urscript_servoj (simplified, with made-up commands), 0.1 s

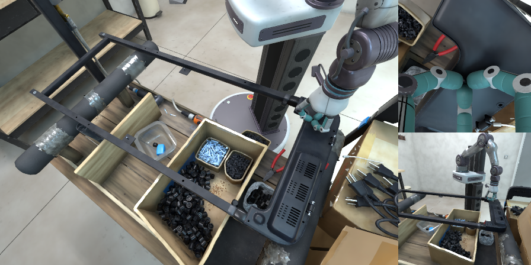R joints -96 55 98 27 -47, 20 390 195, 0 0 -100, -79 61 0, 5, tips 0 -9 111, 9 5 111, -7 4 111. Torso joints 677. Camera 318 612 659, 0 -50 -87, -97 19 -11
servoj([-1.6703, 0.9608, 1.7161, 0.4659, -0.8181])
rq_move(244)
set_thumb([0.000, -0.009, 0.111])
set_index([0.009, 0.005, 0.111])
set_middle([-0.007, 0.004, 0.111])
set_torso([0.677])

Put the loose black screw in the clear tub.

servoj([-1.6709, 0.9649, 1.7134, 0.4647, -0.8177])
set_thumb([0.000, -0.011, 0.111])
set_index([0.009, 0.005, 0.112])
set_middle([-0.003, 0.002, 0.111])
